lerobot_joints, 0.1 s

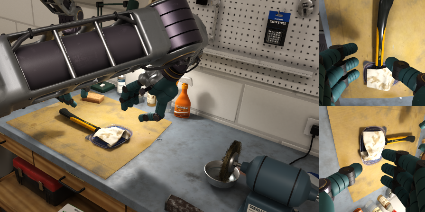R joints 17 73 36 58 -23 57 -81, 879 16 195, 0 58 -82, 0 82 58, 45, tips 0 -38 232, 37 35 235, 0 36 234, -37 35 235. L joints -9 61 -35 70 13 51 164, 830 322 178, 0 0 -100, 100 0 0, 64, tips 0 48 232, 37 -45 234, 0 -45 235, -37 -45 235. Torso joints 304. Camera -4 -649 755, 76 48 -44, 56 -83 6
{"right_j1.pos": 17.1, "right_j2.pos": 72.7, "right_j3.pos": 36.0, "right_j4.pos": 57.8, "right_j5.pos": -22.7, "right_j6.pos": 56.8, "right_j7.pos": -81.3, "right_grip.pos": 22, "right_thumb_x.pos": 0.0, "right_thumb_y.pos": -37.9, "right_thumb_z.pos": 231.6, "right_index_x.pos": 36.8, "right_index_y.pos": 34.8, "right_index_z.pos": 234.8, "right_middle_x.pos": 0.0, "right_middle_y.pos": 35.5, "right_middle_z.pos": 234.4, "right_ring_x.pos": -36.8, "right_ring_y.pos": 35.4, "right_ring_z.pos": 234.7, "left_j1.pos": -9.1, "left_j2.pos": 60.8, "left_j3.pos": -34.7, "left_j4.pos": 69.9, "left_j5.pos": 12.7, "left_j6.pos": 51.5, "left_j7.pos": 163.8, "left_grip.pos": 32, "left_thumb_x.pos": 0.0, "left_thumb_y.pos": 47.7, "left_thumb_z.pos": 231.6, "left_index_x.pos": 36.8, "left_index_y.pos": -45.4, "left_index_z.pos": 234.4, "left_middle_x.pos": 0.0, "left_middle_y.pos": -44.9, "left_middle_z.pos": 234.5, "left_ring_x.pos": -36.8, "left_ring_y.pos": -44.9, "left_ring_z.pos": 234.5, "t1.pos": 303.9}

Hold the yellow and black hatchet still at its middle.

{"done": true}
